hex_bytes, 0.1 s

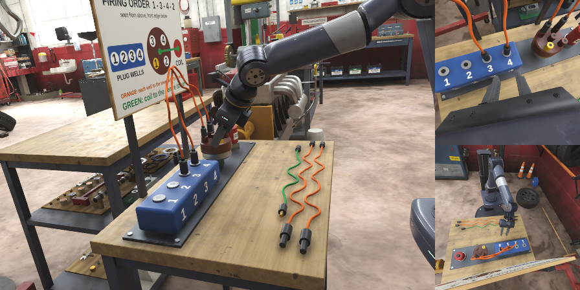R -23 255 809, -42 81 40, 41 -22 88, 34. Camera 1221, -3 32 95, 99 10 0

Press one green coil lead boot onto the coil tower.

7848AC7E280A7726F8AFB
